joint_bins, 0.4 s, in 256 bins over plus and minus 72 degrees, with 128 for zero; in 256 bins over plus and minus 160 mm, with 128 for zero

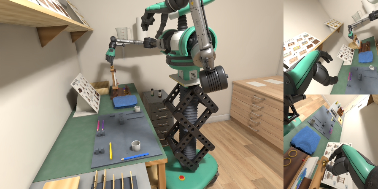R joints 86 75 -72 68 115 -86 -91, 487 -493 1088, 20 -14 -97, 18 98 -10, 6, tips 15 32 125, 16 62 126, 7 44 74, -10 40 66, -21 39 60. L joints 30 57 41 121 117 -99 -8, 300 303 1326, 30 -40 -87, -51 71 -50, 57, tips 15 -11 124, 23 -83 126, 6 -82 126, -10 -40 66, -21 -39 59. Torso joints 322. Base. Camera 488 1038 1315, -16 -93 -34, -98 19 -8

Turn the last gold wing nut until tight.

125 121 129 117 128 117 105 15 128 128 128 128 128 128 128 128 128 128 128 128 128 128 128 128 128 128 128 128 128 128 151 128 128 128 128 128 128 128 128 128 128 128 128 128 128 128 128 128 128 128
